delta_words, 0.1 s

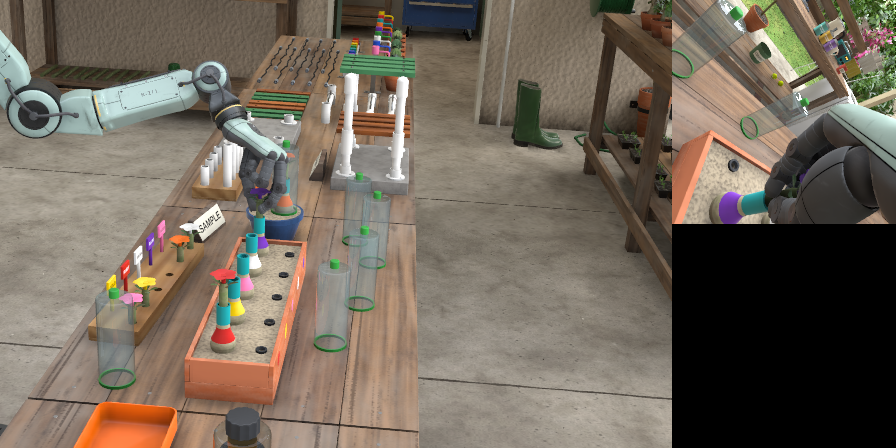R -116 653 1716, -6 93 -37, 92 -9 -38, 1, tips 18 46 147, 30 61 148, 6 71 151, -13 51 67. Base. Camera 817, 2 37 93, 100 -5 0

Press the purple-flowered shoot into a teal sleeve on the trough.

R right 1 down 1 tipaway 0 open 1t500499500i500501500m500500499r500500500 B500500500
